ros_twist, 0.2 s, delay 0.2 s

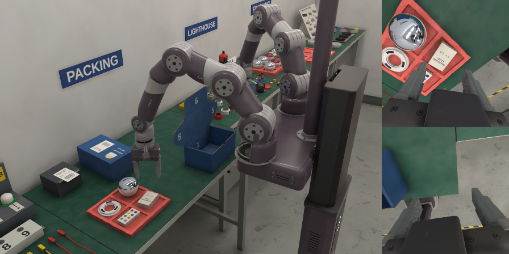R 364 -366 164, 1 -1 -100, 2 -100 1, 94. L 441 283 132, 0 0 -100, -86 -51 0, 68. Base. Camera -308 1108 911, 49 -73 -47, -84 -54 -3

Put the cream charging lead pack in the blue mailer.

right_twist: {linear: {x: 0.000, y: 0.000, z: 0.000}, angular: {x: 0.00, y: 0.00, z: 0.00}}
right_gripper: {position: 0.094}
left_twist: {linear: {x: -0.002, y: 0.019, z: -0.034}, angular: {x: 0.03, y: -0.02, z: -0.62}}
left_gripper: {position: 0.068}
cmd_vel: {linear: {x: 0.000, y: 0.000}, angular: {z: 0.00}}
